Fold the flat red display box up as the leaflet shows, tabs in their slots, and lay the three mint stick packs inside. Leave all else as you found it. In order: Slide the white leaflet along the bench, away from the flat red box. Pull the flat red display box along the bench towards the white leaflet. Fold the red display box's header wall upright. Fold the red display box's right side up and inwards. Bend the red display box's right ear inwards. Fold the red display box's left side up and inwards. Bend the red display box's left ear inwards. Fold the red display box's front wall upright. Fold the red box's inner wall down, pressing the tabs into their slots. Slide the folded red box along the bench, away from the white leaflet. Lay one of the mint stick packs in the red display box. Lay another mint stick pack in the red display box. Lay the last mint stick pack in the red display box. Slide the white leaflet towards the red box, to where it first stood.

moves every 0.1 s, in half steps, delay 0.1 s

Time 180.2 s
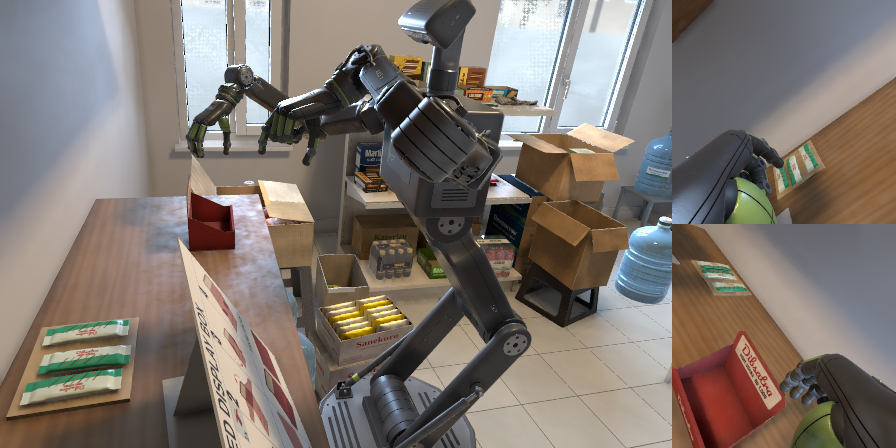C525 R423601568503599486432492427066t515506624i521587625m504588625r487588621l473590609e489593631 L481569470475596493593526526049t515496624i515409625m506457574r490460566l479461559e536543407

hold
hold
Rt500499500i500501500m500499500
Rt500495500i499506501m500489498r500494499l500498501
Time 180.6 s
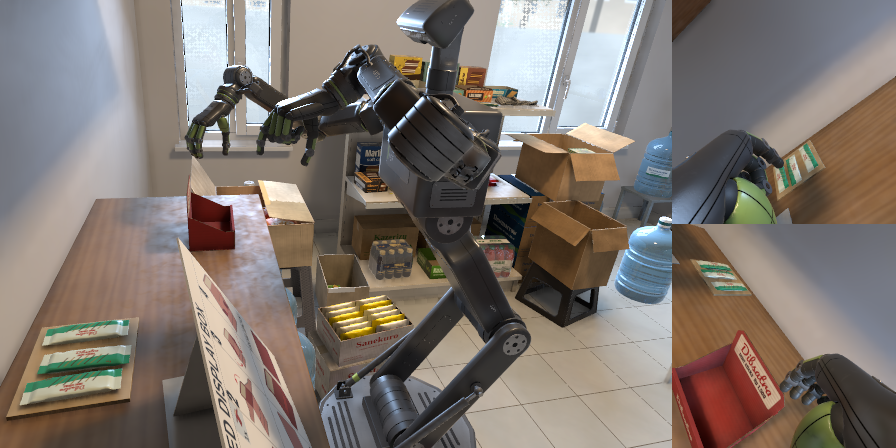C525 R423602568503599486432492427066t515506624i521587625m504588625r487588621l473590609e489593631 L480569470475597493593526526049t515496624i515409625m506457574r490460566l479461559e536543407

Rt500489500i496512500m501466480r501476491l502481502
Rt500485499i495515499m501461462r502458469l506456489
Rt500487498i496511498m501472459r502461455l507451463
Rr502480458l503472452
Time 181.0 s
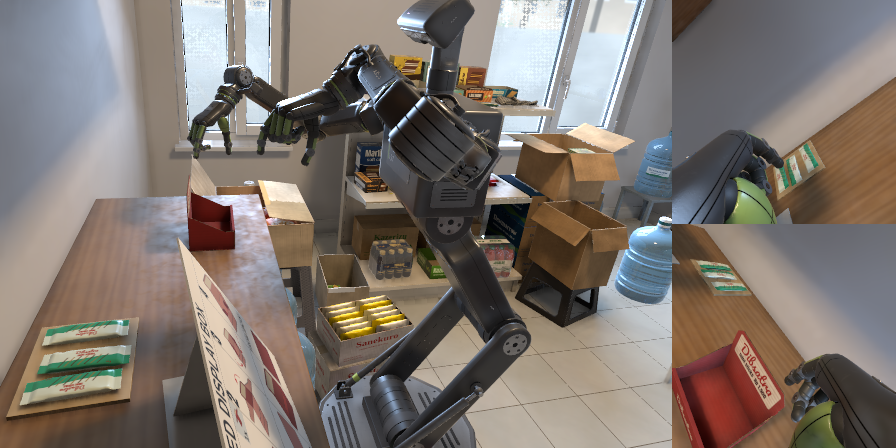C525 R423602568503599486432492427068t515493624i517602625m505549596r488551600l477555605e489593631 L480569470475597493593526526049t515496624i515409625m506457574r490460566l479461559e536543407

Rl500495465
Rm501499494l500503485
Rm501500495l500501496
Rr500500498
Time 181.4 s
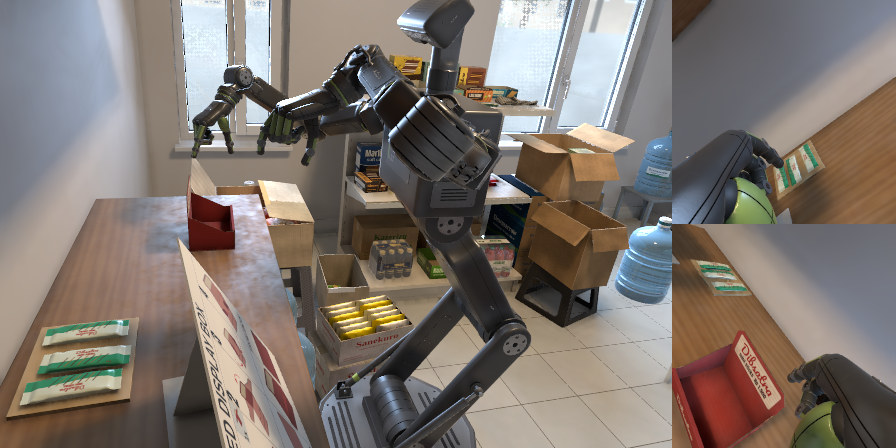C525 R423601568503599486432492427071t515488623i516605624m506543577r490540568l479539561e489593631 L480569470475597493593526526049t515496624i515409625m506457574r490460566l479461559e536543407

Rl500500499
Rr500500499
hold
Lt500502500i501498500m500500504
Lt500507501i504493501m499498521
Lt500512500i506491501m499477542
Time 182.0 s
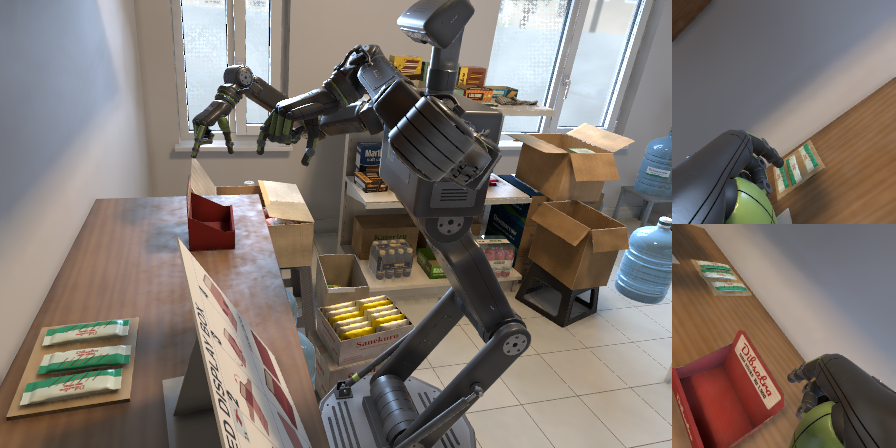C525 R423601568503599486432492427071t515488623i516605624m507544575r490540566l478539560e489593631 L480569470475597493593526526050t515498624i515408625m506457577r490460566l479461559e536543407

Lt501512499i506492500m500445544
Lt501508498i505493498m501447527
Lm501464508
Lm501483500
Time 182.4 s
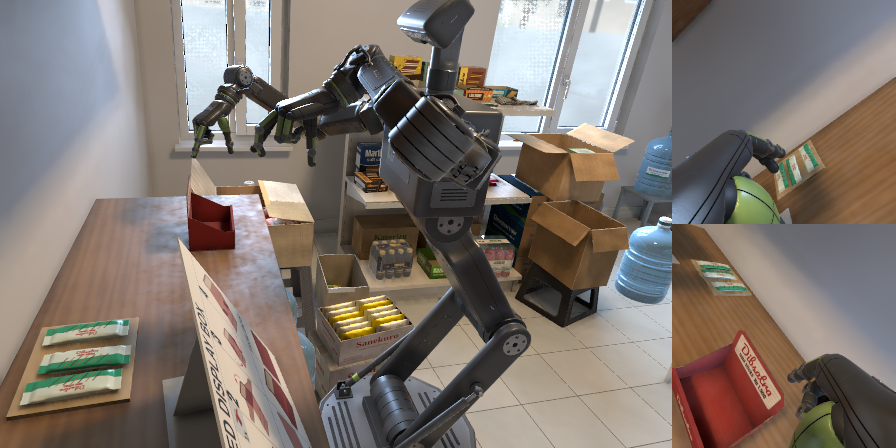C525 R423601568503599486432492427071t515488623i516605624m507544575r490540566l478539560e489593631 L480569470475597493593526526095t515511623i523398625m506405626r490460566l479461559e536543407

hold
hold
hold
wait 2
B501502500
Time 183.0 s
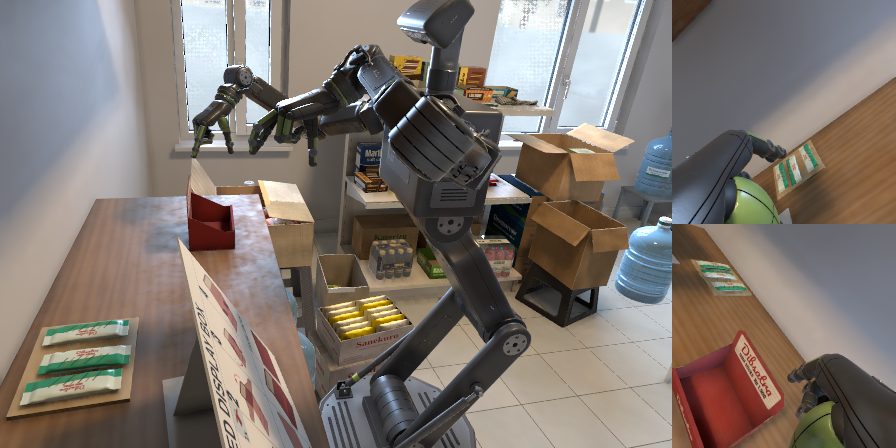C525 R423601568503599486432492427071t515488623i516605624m507544575r490540566l478539560e489593631 L480569470475597493593526526096t516512623i523399626m506394626r490460566l479461559e536543407

B503508501
B506517503
B510527504
B514536505
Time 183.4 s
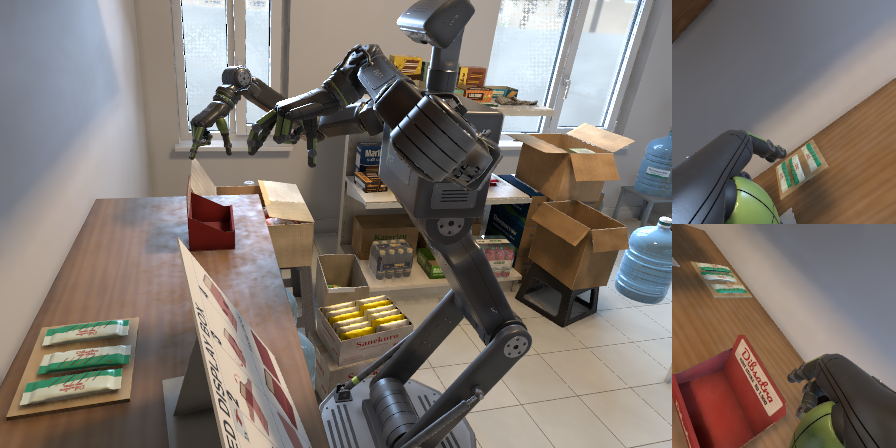C525 R422602563503599486432492427071t515488623i516605624m507544575r490540566l478539560e488593627 L480569466475597492593526527096t516512623i523399626m506394626r490460566l479461559e536543403

B517544507
B519551508
B521556509
B522560509
